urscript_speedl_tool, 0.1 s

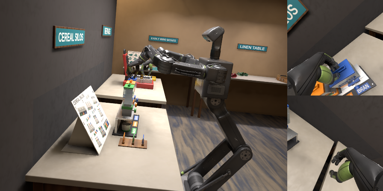R 54 310 2170, 1 100 0, -100 1 8, 22, tips 15 28 124, 24 65 125, 6 66 125, -10 40 66, -22 39 60. L -50 289 1836, 0 100 1, 100 0 -7, 8, tips 15 -35 124, 24 -57 126, 6 -57 125, -10 -43 55, -22 -42 50. Base. Camera 605, 2 22 97, 99 -10 0

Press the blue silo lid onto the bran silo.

speedl(in_tool([0.000, 0.000, 0.000, 0.00, 0.00, 0.00]), a=5) # right
rq_move(196) # right
set_thumb([0.000, 0.000, 0.000]) # right
set_index([0.000, 0.000, 0.000]) # right
set_middle([0.000, 0.000, 0.000]) # right
set_ring([0.000, 0.000, 0.000]) # right
set_little([0.000, 0.000, 0.000]) # right
speedl(in_tool([0.000, 0.000, 0.030, 0.00, 0.00, 0.00]), a=5) # left
rq_move(255) # left
set_thumb([0.000, 0.000, 0.000]) # left
set_index([0.000, 0.000, 0.000]) # left
set_middle([0.000, 0.000, 0.000]) # left
set_ring([0.000, 0.000, 0.000]) # left
set_little([0.000, 0.000, 0.000]) # left
set_base([0.000, 0.000, 0.00])
